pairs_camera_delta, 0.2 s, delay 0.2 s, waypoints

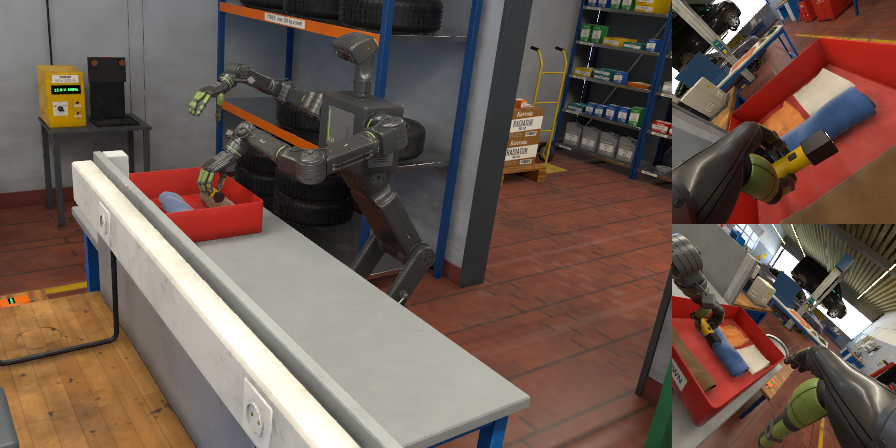R -473 -397 2442, -27 96 7, -50 -7 -86, 96, tips 15 -12 123, 21 105 125, 3 107 125, -13 107 122, -28 104 102. L -411 -113 2203, -12 94 33, 84 -8 53, 24, tips 15 -29 123, 21 -68 125, 4 -69 124, -12 -70 122, -27 -67 109. Base. Camera 1670, 8 -93 -36

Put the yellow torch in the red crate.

R: position x=+0 y=+0 z=+0 thumb thumb_x=+0 thumb_y=+0 thumb_z=+0 index index_x=+0 index_y=+1 index_z=+0 middle middle_x=+0 middle_y=+0 middle_z=+0 ring ring_x=+0 ring_y=+0 ring_z=+0 little little_x=+0 little_y=+0 little_z=+0 | L: position x=-2 y=+23 z=+9 rotation rx=+0.4 ry=+1.4 rz=-0.4 grip=-14 thumb thumb_x=+0 thumb_y=-16 thumb_z=-5 index index_x=-1 index_y=+11 index_z=-3 middle middle_x=+0 middle_y=+4 middle_z=-1 ring ring_x=+0 ring_y=+2 ring_z=+0 little little_x=+0 little_y=+0 little_z=+0 | base forward=+0 left=+1 turn_left=+0.0
